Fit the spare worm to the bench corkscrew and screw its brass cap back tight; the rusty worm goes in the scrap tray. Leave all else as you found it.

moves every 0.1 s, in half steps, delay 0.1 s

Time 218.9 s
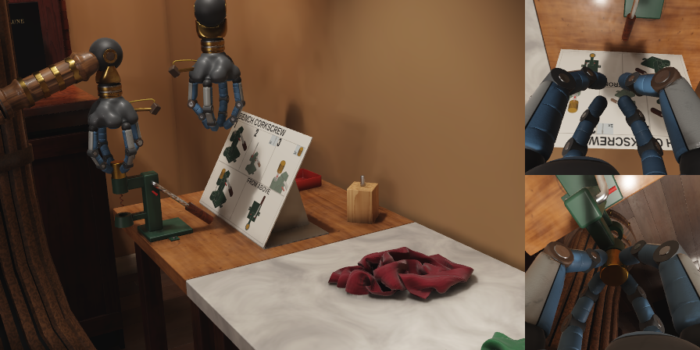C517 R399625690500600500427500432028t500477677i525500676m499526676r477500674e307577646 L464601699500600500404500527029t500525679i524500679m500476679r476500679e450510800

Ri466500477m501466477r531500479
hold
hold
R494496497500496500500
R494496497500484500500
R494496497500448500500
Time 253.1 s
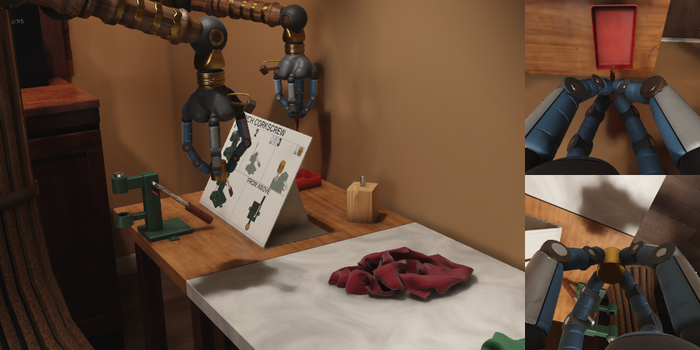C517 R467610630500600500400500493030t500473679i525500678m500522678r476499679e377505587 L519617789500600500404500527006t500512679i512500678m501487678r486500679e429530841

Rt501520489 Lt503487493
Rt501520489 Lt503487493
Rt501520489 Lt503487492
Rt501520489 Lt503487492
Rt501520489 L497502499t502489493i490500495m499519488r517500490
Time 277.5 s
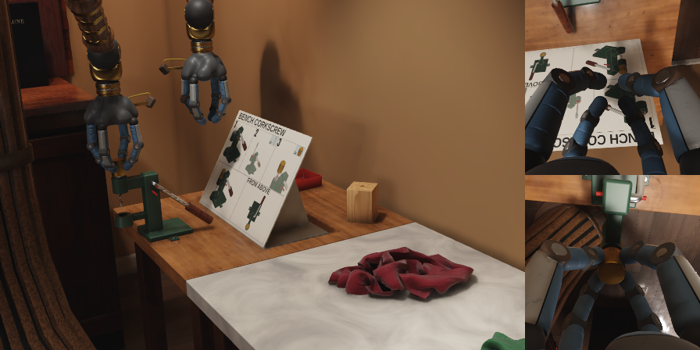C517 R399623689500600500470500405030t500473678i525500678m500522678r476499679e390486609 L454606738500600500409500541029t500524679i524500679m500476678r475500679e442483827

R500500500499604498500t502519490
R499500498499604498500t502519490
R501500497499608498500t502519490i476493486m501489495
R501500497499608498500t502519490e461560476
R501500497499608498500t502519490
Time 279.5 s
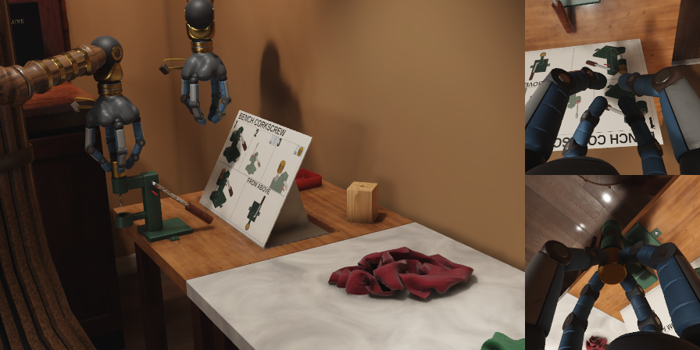C517 R400623689500600500595500530030t500474678i525500678m501523678r476500679e334558608 L454606738500600500409500541029t500524679i524500679m500476678r475500679e442483827

R494500501500608500500t502518490
R494500501500608500500t502518490e441548580
R495498503499608498500t502518490 L497498499
R495498503499608498500t502518490e448536588
R495498503500608500500t502518490i475493486
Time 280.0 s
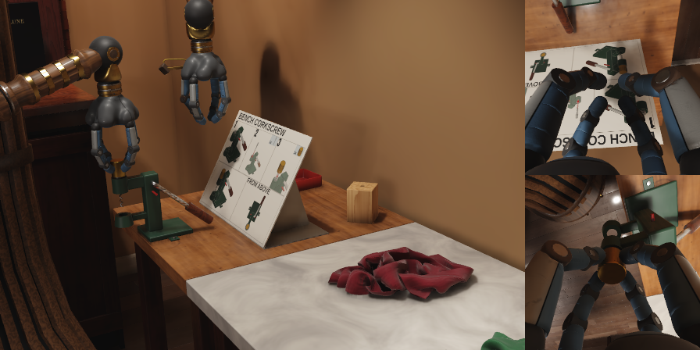C517 R399623689500600500575500434030t500474679i525500678m500523678r476499679e316572628 L454606738500600500409500541029t500524679i524500679m500476678r475500679e442483827

R496498505500608500500t502518490e460520586
R497500504499608498500t501515492i480496489m500490495r515496492
R497500504499604498500t501506497i492498496m500496498r506498497e480508550
R497498504499598498500t500499500i501500500m501500500r501500500
R499500503499568498500i501499500m501501500r499500500
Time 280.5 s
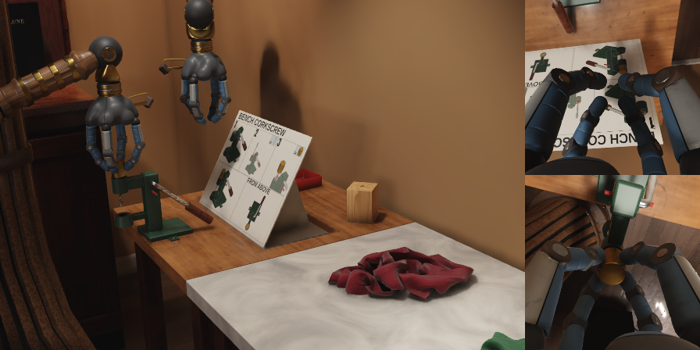C517 R399623689500600500482500402030t500473678i525501678m500524679r476499679e306578649 L454606738500600500409500541029t500524679i524500679m500476678r475500679e442483827

R498500501501528497500t500498500i502499500m500501500r498499500
Rt500498500i502499500m500502500
Rt500495500i505499500m500506499r495499499
Rt500494500i507499500m500510499r490499499
Rr491500499
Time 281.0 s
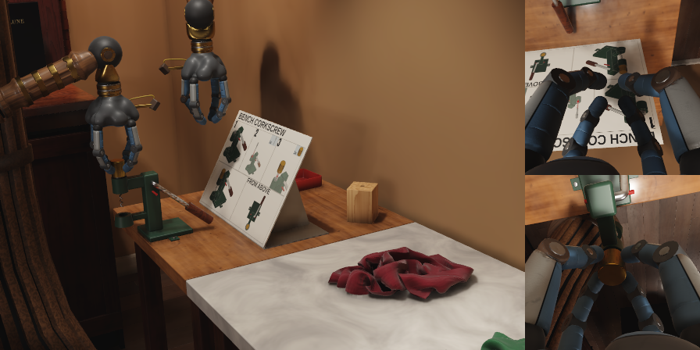C517 R399624689500600500453500412038t500470679i529500679m500527679r472500679e304578652 L454606738500600500409500541029t500524679i524500679m500476678r475500679e442483827

R497498499500490500500m500505500r495500500
R497498499500454500500m500501501e516496475
R496498500500418500500
R495500498500400500500r501501500e522494456
R496500497500394500500
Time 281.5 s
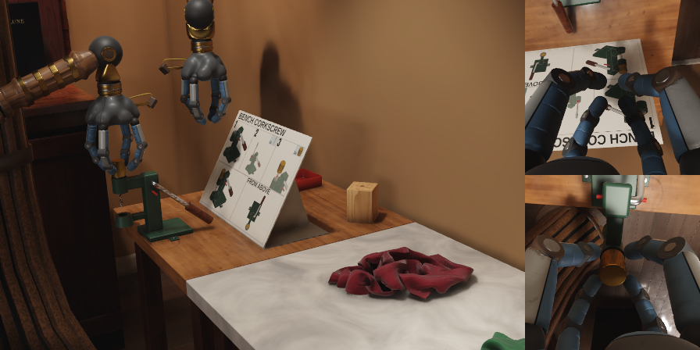C517 R399623690500600500485500401050t500465679i534500679m500535679r464499679e306578649 L454606738500600500409500541029t500524679i524500679m500476678r475500679e442483827

R496498497500394500500e541482421
R496498497500392500500
R496500497500392500500e556468407
R497500499501392502500
R497498499503392501500e566454416
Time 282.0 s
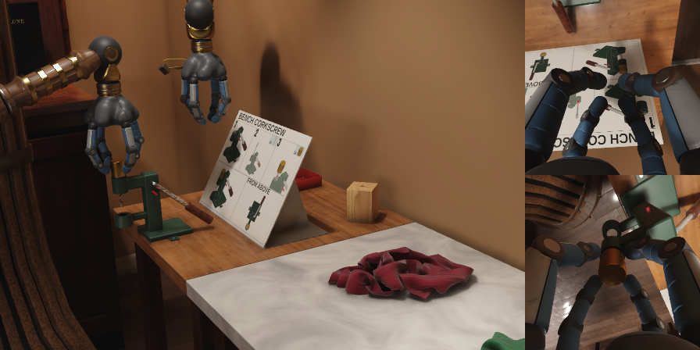C517 R399624689501600499576499436050t500465679i535500679m500535679r465500679e316572629 L454606738500600500409500541029t500524679i524500679m500476678r475500679e442483827

R497496499503392501500
R498496501501392502500
R498498501501394502500e574440439
R498498501501394502500
R498496501501392502500
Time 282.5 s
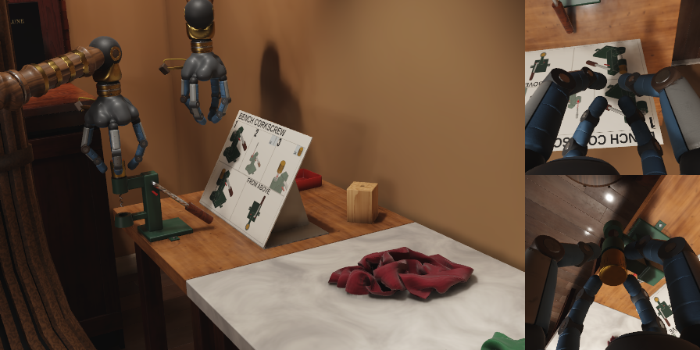C517 R399624689501600499595500533050t500465679i535500679m500535679r465500679e334558608 L454606738500600500409500541029t500524679i524500679m500476678r475500679e442483827

R498496501503392501500
R497498499503392501500e568428465
R497498499501392502500
R499498498500392500500
R498498501500394500500
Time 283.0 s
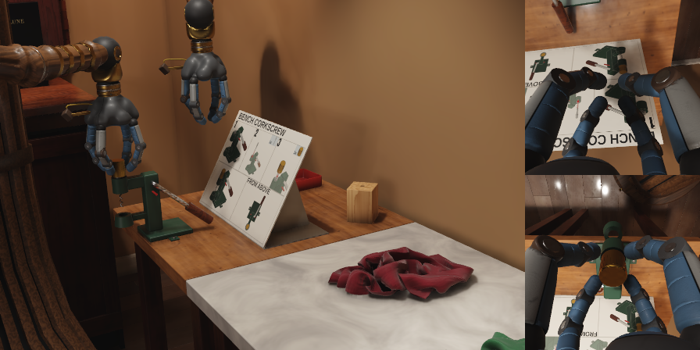C517 R399624689500600499520501598050t500465679i535500679m500535679r465500679e352539597 L454606738500600500409500541029t500524679i524500679m500476678r475500679e442483827

R498498501501394502500e562426493
R497498499501392502500
R499496498500392500500
R497496499500392500500
R496498500501392502500
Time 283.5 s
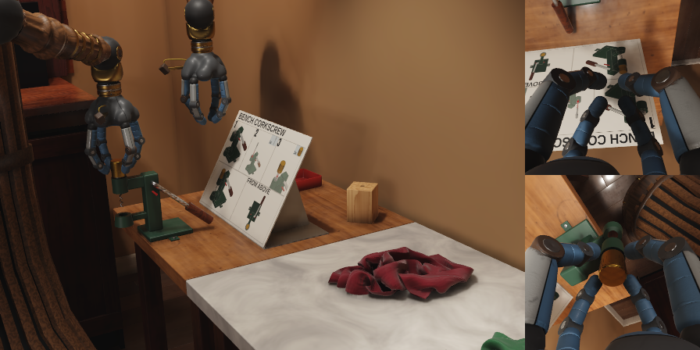C517 R399624689501600499426501567050t500465679i535500679m500535679r465500679e368520596 L454606738500600500409500541029t500524679i524500679m500476678r475500679e442483827

R497498499501392502500e548432517
R499498498500394500500
R497498499500394500500
R496498500501392502500t500502500i498500500m500497500r502500500e540434528
R497498499500394500500t500505500i495500500m500495500r504500500
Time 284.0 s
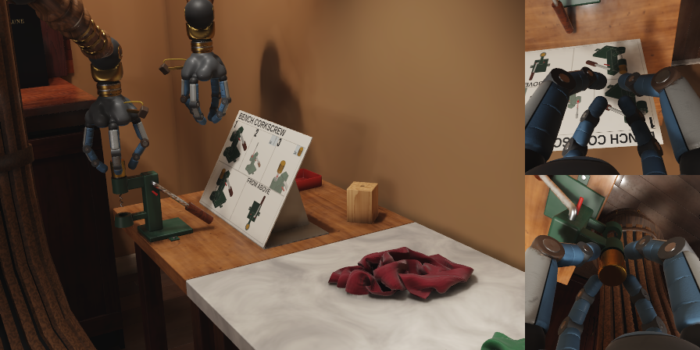C517 R399624690500600500404500471050t500465679i535500679m500535679r465500679e381502601 L454606738500600500409500541029t500524679i524500679m500476678r475500679e442483827

R497498499500396500500m500495500r504500500
R497498499500398500500t500505500i495500500m500494500r504500500
R498498496500400500500t500505500i495500500m500494500r505500500
R496498497500432500500t500505500i495500500m500494500
R496498500501478502500t500505500i495500500m500494500r505500500
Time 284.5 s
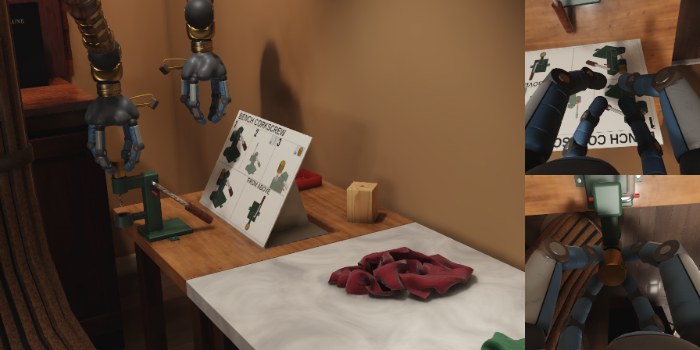C517 R399624689501600500472500404036t500472679i529500679m500528679r470500679e390487610 L454606738500600500409500541029t500524679i524500679m500476678r475500679e442483827

R497498499501532502500t500499500i495500500m500499499r505500500e494514494
R497500499500576500500t500502499i498500499m500497498r501500499
R496500497500600500500t500508496i490501495m499488494r509499495
R496500500500606500500t500514493i483501490m499479490r518498490
R496500500499606498500t500518491i477501487m498475487r523499487e467556470
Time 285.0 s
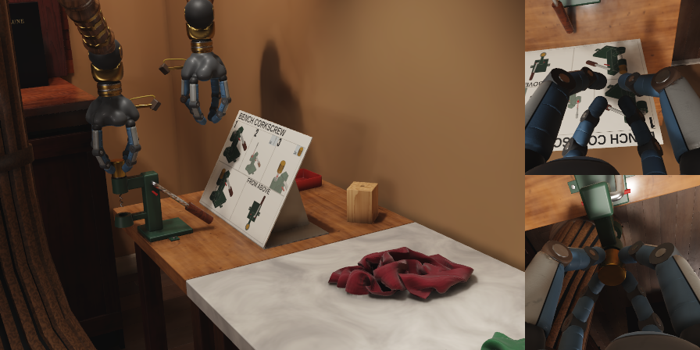C517 R399623689500600500439500421032t500474679i525499679m501525679r473501679e387492606 L454606738500600500409500541029t500524679i524500679m500476678r475500679e442483827

R496498500499608498500
R498498501500608500500i479502488r522499488
R498498501502608499500
R497498499501608497500r522498488e458560482
R497498499499608498500
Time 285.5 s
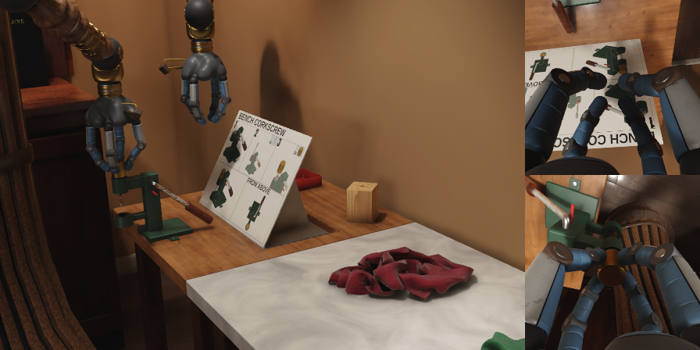C517 R399624689500600500401500511029t500476678i523500678m501524679r474501678e376509598 L454606738500600500409500541029t500524679i524500679m500476678r475500679e442483827

R498498501499606498500
R498498501499606498500
R497498499500608500500
R499498498500608500500e447566504
R499498498499608498500
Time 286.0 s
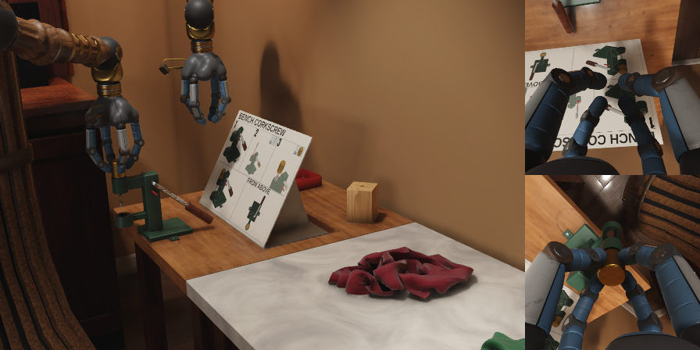C517 R399624690500600500458500591029t500476678i523500678m501524679r474501678e362528595 L454606738500600500409500541029t500524679i524500679m500476678r475500679e442483827

R497498499499606498500
R499498498499606498500
R499498498499608498500e443566529
R499498498499608498500
R497498499499608498500
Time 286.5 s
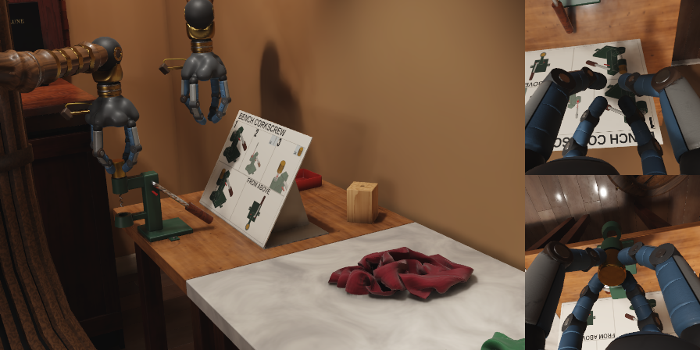C517 R399624690500600501556500583029t500476678i524500678m501524679r475501678e345547600 L454606738500600500409500541029t500524679i524500679m500476678r475500679e442483827

R497498499500608500500e440562549
R496498497500606500500
R496498497497606499500
R496498497497608499500m497476486r521497488
R496498497499608498500e443546575
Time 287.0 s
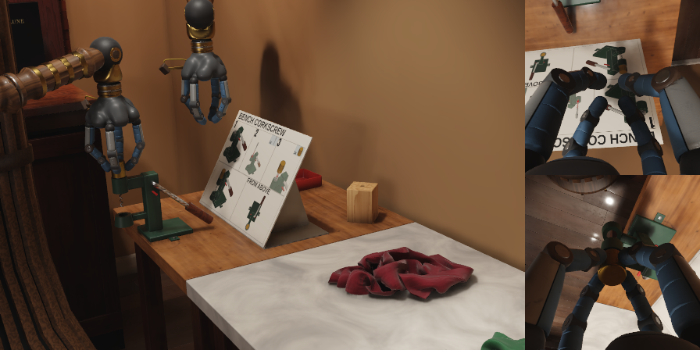C517 R399624690500600501600500495029t500475679i524500678m501524679r475501678e327564614 L454606738500600500409500541029t500524679i524500679m500476678r475500679e442483827

R496498497499606498500
R496498497500606500500
R496498500500608500500e455528589
R496498500497608499500
R496498500497606499500t500515492i480501489m497478488r520498489e471514571
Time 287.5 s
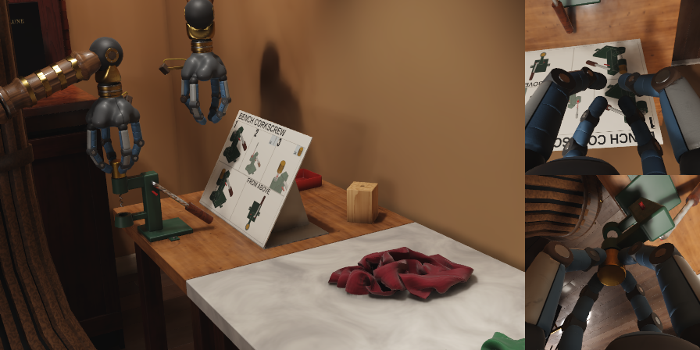C517 R399624689500600501546501411029t500475679i524500678m501524679r475500678e311576637 L454606738500600500409500541029t500524679i524500679m500476678r475500679e442483827

R496498500499604498500t500508496i490501495m499489495r510499495
R494498501499600498500t500500499i500500501m501500500r500501500
R494498501499578498500t500499500i501500500m500501500r499500500
R496498502499538498500t500499500i501501500m500502500r499500500
Rt500499500i501501499m499502500r498499500
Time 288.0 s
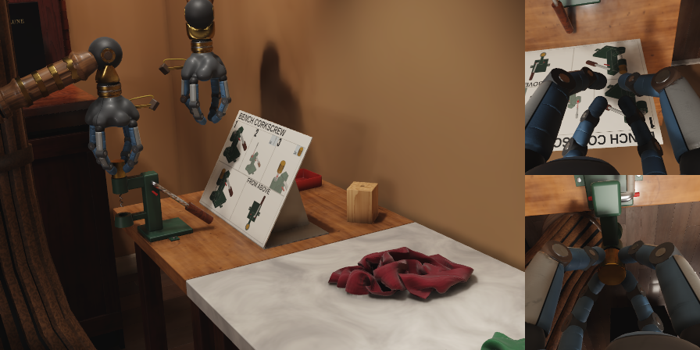C517 R399624689500600500457500410032t500473679i526499679m502525679r473501678e304578653 L454606738500600500409500541029t500524679i524500679m500476678r475500679e442483827

Rt500497499i503501499m499503499r497500499
Rt500492500i509501500m499509500r492500500
R496498500500500500500t500493500m499508500
R496498500500498500500t500496500r496500501
R497500499500466500500i502500500r499500501e513498479
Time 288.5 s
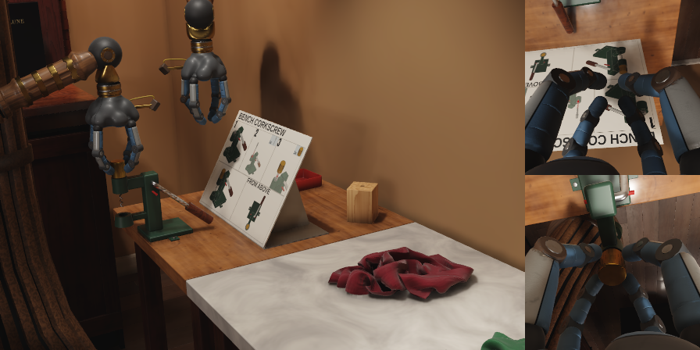C517 R399624689500600500453500412047t500466679i532500678m500532679r467500678e304578653 L454606738500600500409500541029t500524679i524500679m500476678r475500679e442483827

R497500499500426500500
R496498497500404500500e521494459
R496498500500394500500
R496500497500392500500e537486427
R496500497500392500500
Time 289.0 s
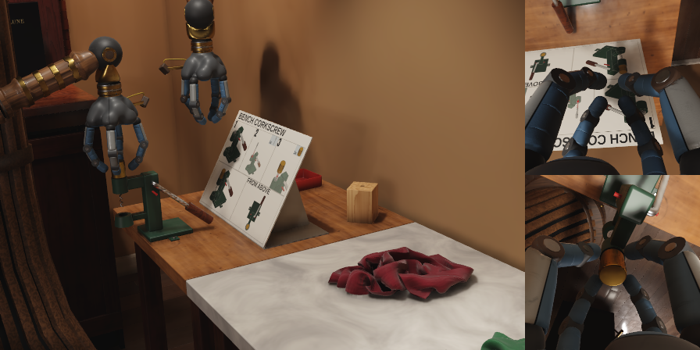C517 R399624690500600500519499402050t500465679i534500679m500535679r466500679e307577645 L454606738500600500409500541029t500524679i524500679m500476678r475500679e442483827

R498498496500392500500e555470408
R496498497501392502500
R497498499501394502500e566456413
R498498501503394501500
R498496501503392501500
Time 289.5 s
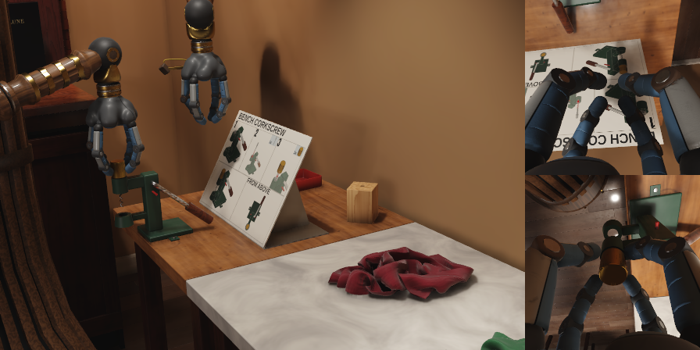C517 R399624689501600499594499466050t500465679i534500679m500535679r466500679e321569621 L454606738500600500409500541029t500524679i524500679m500476678r475500679e442483827

R498496501501392502500e573442433
R497498499501392502500
R498498501501392502500
R498496501501392502500
R498496501501392502500e571426463
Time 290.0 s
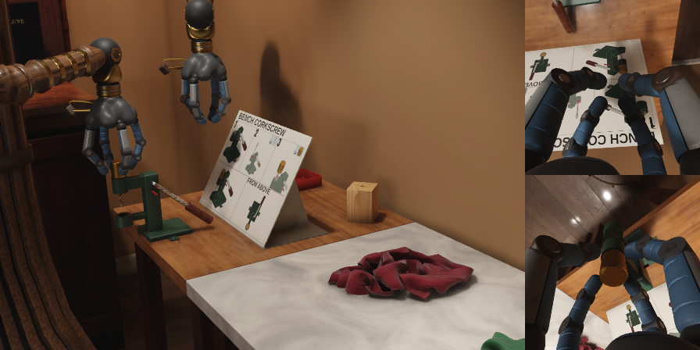C517 R399624689501600499577500563050t500465679i534500679m500535679r466500679e340553604 L454606738500600500409500541029t500524679i524500679m500476678r475500679e442483827

R497498499503392501500
R497498499503394501500
R498498501501394502500
R498496501500392500500e566426491
R497498499500392500500
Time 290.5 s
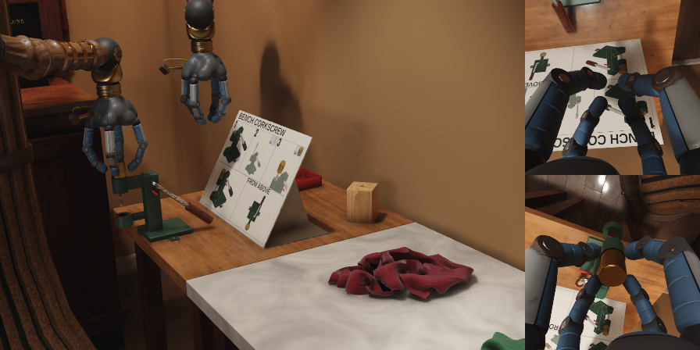C517 R399624689500600500485500599050t500465679i534500679m500535679r466500679e357534596 L454606738500600500409500541029t500524679i524500679m500476678r475500679e442483827

R497498499500392500500
R497498499501392502500
R497498499501392502500e552428512
R497498499500394500500
R497496499500394500500
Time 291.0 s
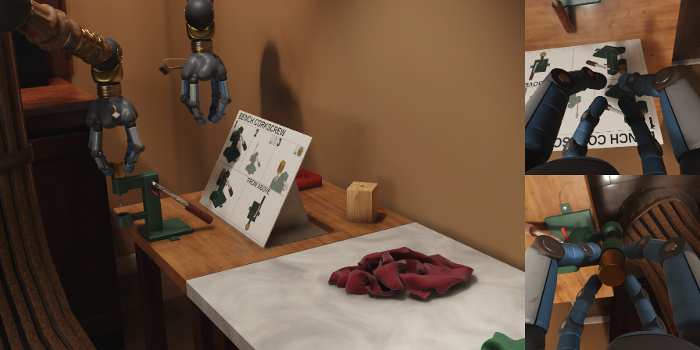C517 R399624690500600500407500537050t500465679i534500679m500535679r466500679e373514597 L454606738500600500409500541029t500524679i524500679m500476678r475500679e442483827

R497498499500392500500
R497498499500392500500m500499500r501500500
R497498499501394502500t500504500i496500500m500495500r505500500e540438531
R497498499501396502500
R499498498500398500500t500504500i496500500m500495500r506500500
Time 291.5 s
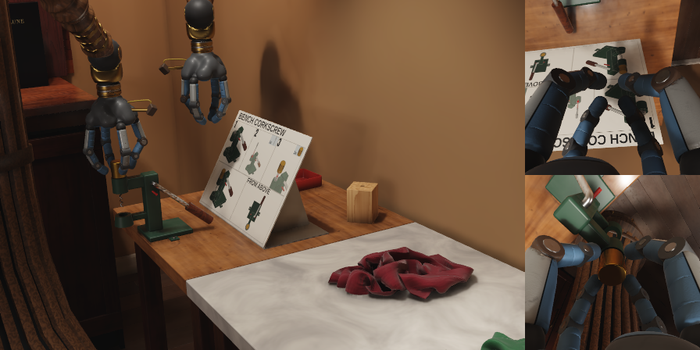C517 R399624690500600500420500440048t500466679i534500679m500534679r467500679e385497604 L454606738500600500409500541029t500524679i524500679m500476678r475500679e442483827

R497498499500398500500t500504500i496500500m500495500r506500500e530448538
R497498499500418500500t500504500i496500500m500495500r506500500
Rt500504500i496500500m500494499r506500499
R496498497500516500500t500504500i495500500m500494500r501500499
R497498499500564500500t500499500i495500500m500499500
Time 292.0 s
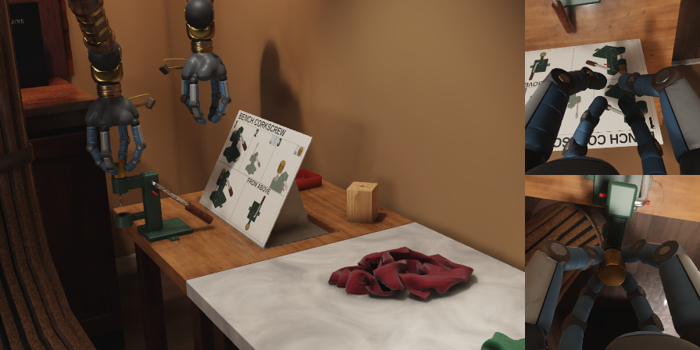C517 R399624690500600500483500401034t500473679i528500679m500526679r473500680e391485611 L454606738500600500409500541029t500524679i524500679m500476678r475500679e442483827

R497500499500594500500t500501500i499500500m499498499r503500499e475546468
R497500499502606499500t500505497i494501496m499491495r511500495
R496500500502608499500t500511495i486501492m499484492r518500492
R497498499500608500500t500515492i480500489m500479488r523498488
R497498499499608498500t500514493i481500490m499480489e464556476
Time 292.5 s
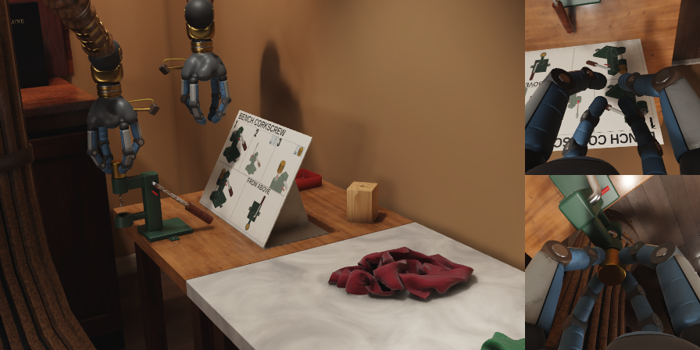C517 R399624689500600500416500446031t500474678i525500678m501524679r474501679e383498602 L454606738500600500409500541029t500524679i524500679m500476678r475500679e442483827

R497498499499608498500
R497498499500606500500
R497498499500606500500
R497498499499608498500i482500491
R499498498499608498500e454564496
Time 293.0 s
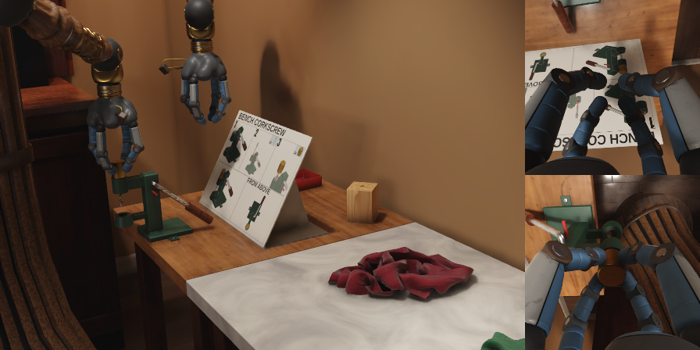C517 R399624690500600501410500544030t500475678i524500678m501524678r475501679e371516596 L454606738500600500409500541029t500524679i524500679m500476678r475500679e442483827

R499498498500608500500
R497498499500608500500
R497498499499608498500
R497498499499606498500e447566516
R497498499500606500500
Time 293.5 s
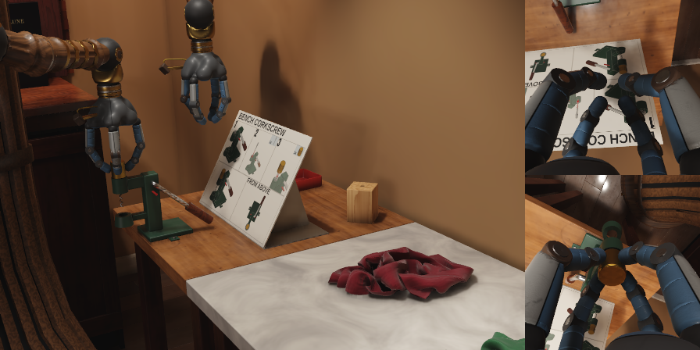C517 R399624690500600500492500600030t500475678i524500678m501524678r475501679e356535596 L454606738500600500409500541029t500524679i524500679m500476678r475500679e442483827

R497498499500608500500
R496498497499608498500
R496498497499606498500e440562540
R497498499500606500500
R497498499500608500500r522496488
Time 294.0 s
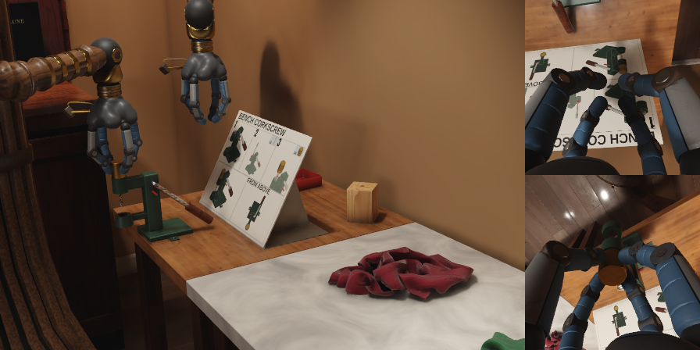C517 R399624690500600501581499559030t500475678i525500678m501524678r475502679e338554604 L454606738500600500409500541029t500524679i524500679m500476678r475500679e442483827

R496498497499608498500e441556562
R495498498497606499500
R496498500498606501500
R496498500500608500500e444542581
R496498500499608498500
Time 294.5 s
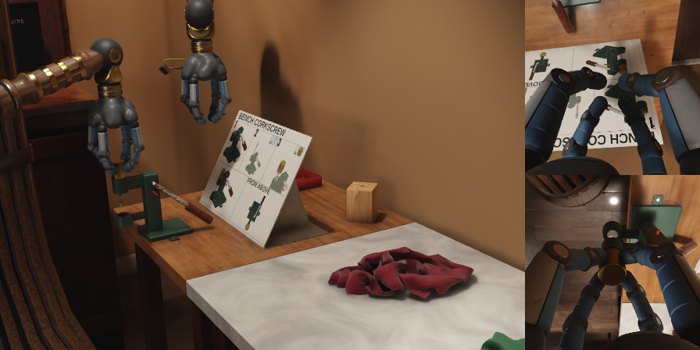C517 R399625689499600500592501461030t500475678i525499678m501524678r476501679e321569622 L454606738500600500409500541029t500524679i524500679m500476678r475500679e442483827

R496498500499606498500
R496498500499606498500e459524584
R496498502497606499500
R496498502497606499500
R496498502499602498500e487504535
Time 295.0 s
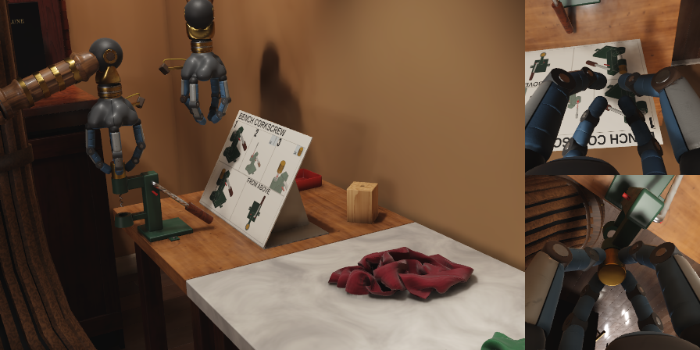C517 R399625689499600501514501401030t500474678i525499678m502524678r475501679e307577645 L454606738500600500409500541029t500524679i524500679m500476678r475500679e442483827

R496498502499588498500i482504490m496481490r521495488
R496498502499552498500i482506490m493482490r521492488
Rt501514493i482508490m491482491r521490489
Rt501514493i482509490m489482491r521487489
hold
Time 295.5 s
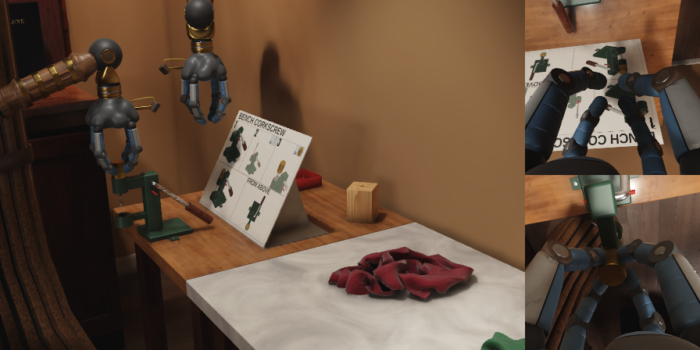C517 R399625689500600500454500411029t500475678i524495678m506523678r476506678e304578652 L454606738500600500409500541029t500524679i524500679m500476678r475500679e442483827

R497496499500502500500t501516492i478510488m488478488r524485486
R497498499500508500500t501518490i476511486m488475486r527485484
R497498499500512500500t501518490m487475485r528484483
R497496499499520498500t501518490i475512486r528483483
R497496499499524498500t501518490i475513486
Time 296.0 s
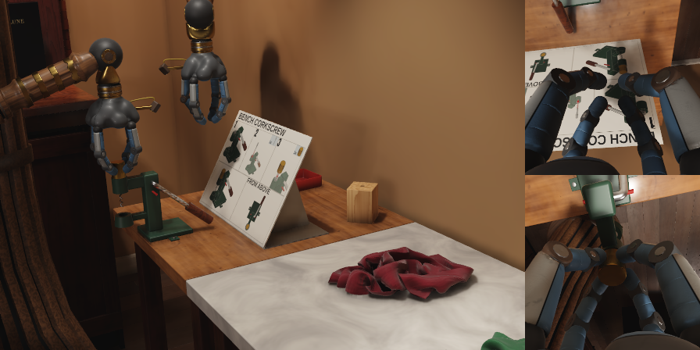C517 R399625689500600500451500413028t500475678i524496678m506523678r476506678e304578652 L454606738500600500409500541029t500524679i524500679m500476678r475500679e442483827

R498498501502516499500t501518490m485475486r528481483
R497498499t501518490i475514485m485475485r528486483
Rt501518490i475515485m484474485
Rt502518490
Rt501513493i482510490m490481490r521491488
Rt500504498i495503497m497494497r506497497
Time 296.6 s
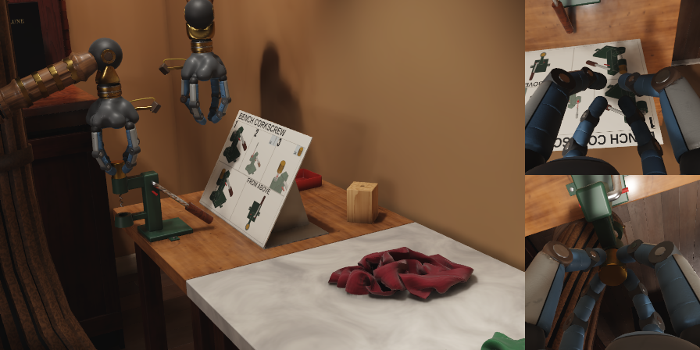C517 R399625690500600500443500418029t500475678i524497678m505524678r476502678e304578653 L454606738500600500409500541029t500524679i524500679m500476678r475500679e442483827

Rt500499500i500499500m501500500r499500500
Rt500499500i501500500m500501500
Rt500498500i502500500m500501500r498499500
Rt500498500i502501500m499502500
Rt500497499i503500499m499503499r498499499
Rt500498500i502500500r498499499
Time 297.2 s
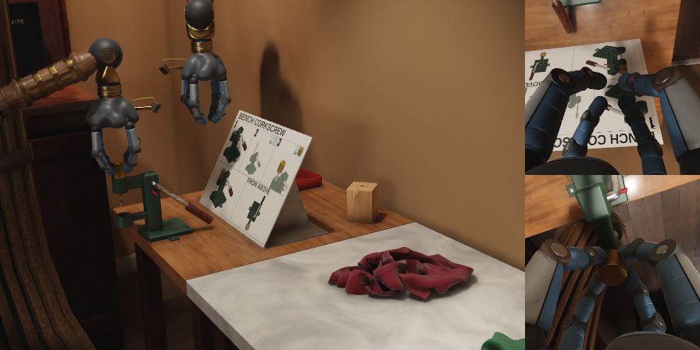C517 R399625690500600500442500419034t500473678i527496678m506526679r473502679e304578653 L454606738500600500409500541029t500524679i524500679m500476678r475500679e442483827

hold
Ri501501500m499502500r497499500
R497494499t500496501i504503501m497505501r495499501
R497482499t500490501i510503501m496510501r490499501
R497468499499498498500t500490501i511503501m496511501r490499501
